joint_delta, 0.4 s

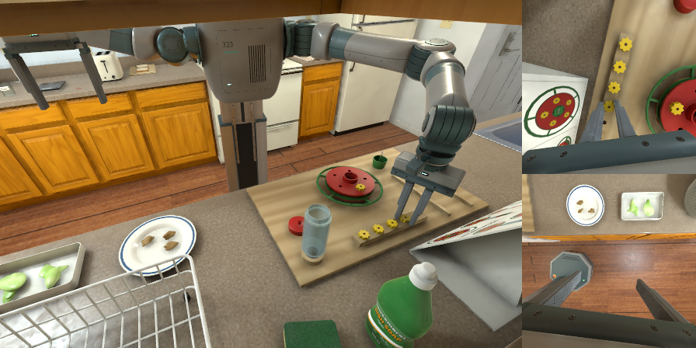R joints 19 104 5 125 -65 101 -145, 353 -489 316, 0 0 -100, 0 -100 0, 128. L joints 86 40 -95 78 88 -82 -19, 702 306 42, 0 1 -100, -85 -53 0, 24. Torso joints 782. Base. Camera 1059 -147 519, -79 16 -59, 22 98 -3

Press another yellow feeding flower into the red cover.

R499504504498504501499500 L539568492642513484571476 T497 B500500500
